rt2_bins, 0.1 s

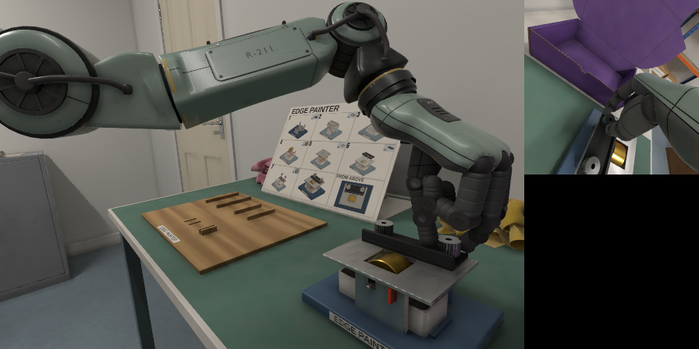R 673 -486 100, 0 2 -100, -15 -99 -2, 3, tips 11 40 149, 31 70 150, 9 53 84, -13 50 75. Camera 310 -566 251, 68 70 -20, 71 -70 -7

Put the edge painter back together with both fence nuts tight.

0 128 128 128 128 128 128 255 129 128 128 127 128 128 128 128 128 128 128 128
